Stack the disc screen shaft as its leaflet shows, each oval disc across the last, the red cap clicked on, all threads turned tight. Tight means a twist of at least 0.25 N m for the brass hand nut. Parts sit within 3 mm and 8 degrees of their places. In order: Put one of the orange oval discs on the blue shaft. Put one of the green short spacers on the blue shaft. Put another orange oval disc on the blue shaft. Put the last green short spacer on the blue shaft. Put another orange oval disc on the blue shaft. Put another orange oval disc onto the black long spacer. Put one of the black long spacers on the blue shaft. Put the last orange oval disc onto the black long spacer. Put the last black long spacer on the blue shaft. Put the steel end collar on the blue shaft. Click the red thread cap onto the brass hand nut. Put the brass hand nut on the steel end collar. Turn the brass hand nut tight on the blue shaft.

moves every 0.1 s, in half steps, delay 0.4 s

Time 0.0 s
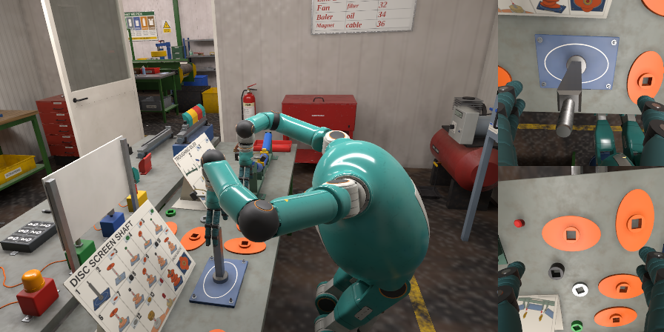C522 R493649560500600500477500403126t500425646i512574647m488574647e526600626 L470649476500600499522501598126t500575645i512426647m488426647e502601409

hold
R500492500e499502498 L500492500
R500472500501500502500e499504496 L502472501499500502500e499500502
R502452501501500504500e504494493 L502452501501500504500e501494504
R502444499e509484490 L501444498e505484505
R502446499e512478487 L501444498e508474509
R500456500500500500500e516474486 L502456501500500500500e512472510
R498468501e519478485 L500468500e514474510
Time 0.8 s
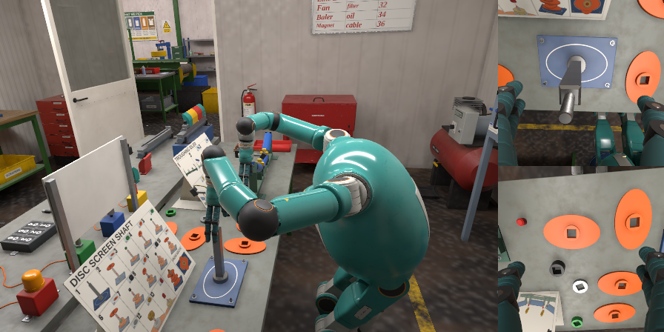C522 R493643560499600501478500403126t500425646i512574647m488574647e526599625 L470643476498600500522501598126t500575645i512426647m488426647e502600410

R498482499501500498500e521488483 L498484499499500498500e515482513
R498504499499500496500e515508485 L498504501499500496500e509498513
R498514501e504516493 L498514501
hold
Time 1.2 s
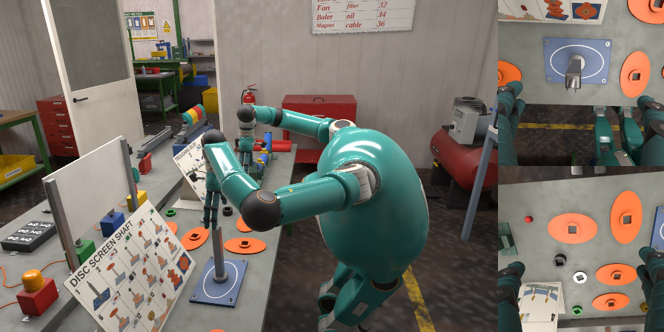C522 R493632560498600501477500403126t500425646i512574647m488574647e530594622 L470632476498600500521501598126t500575645i512426647m488426647e504594412

hold
hold
R502474499e502472501 L503476503e499478504
R501452498500500500500e504448499 L502456507e500460508
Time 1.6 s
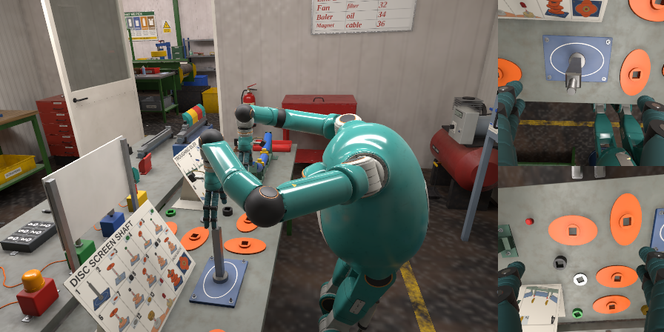C522 R493634560501600500477500403126t500425646i512574647m488574647e531596620 L470634476501600499521500598126t500575645i512426647m488426647e505595413

R500446500e507440498 L502448509e502454509
R502454501e507448498 L502456507500502500500e502458507
R502474501e504470499 L501476504e501476504
R500490500 L499490502
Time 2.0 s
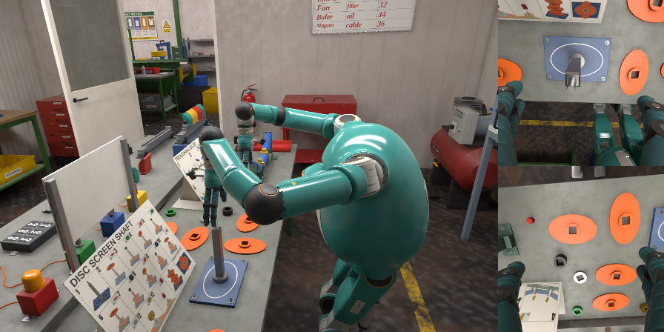C522 R493628560500600500477500403126t500425646i512574647m488574647e532590620 L470628477500600499521501598126t500575645i512426647m488426647e505590414

hold
hold
hold
hold
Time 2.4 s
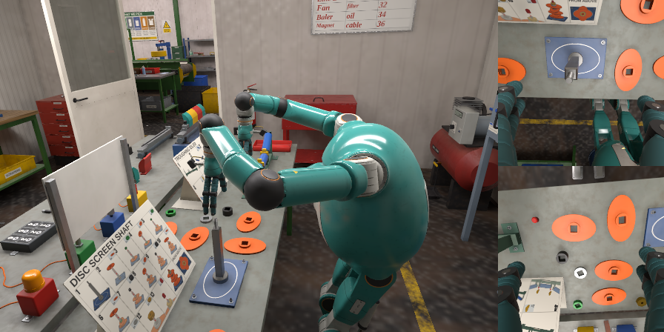C522 R493622560500600500477500403126t500425646i512574647m488574647e533583620 L471622478500600499522501598126t500575645i512426647m488426647e505585415

B500501501
B501504503
B503508505
B504512508
B505516512
B505520515
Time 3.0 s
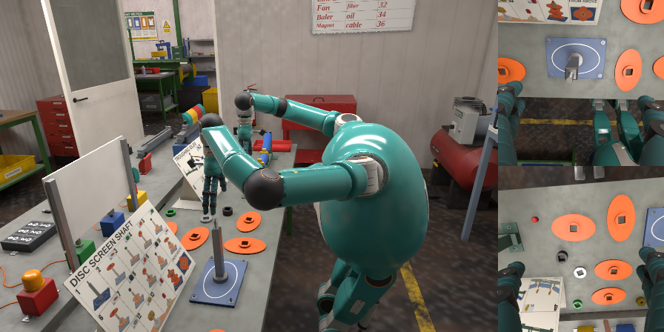C522 R493622559500600500478500403126t500425646i512574647m488574647e532583619 L471622477500600499522501598126t500575645i512426647m488426647e506585414

R501498498 B506524517
B508527519
B509530521
B509532522
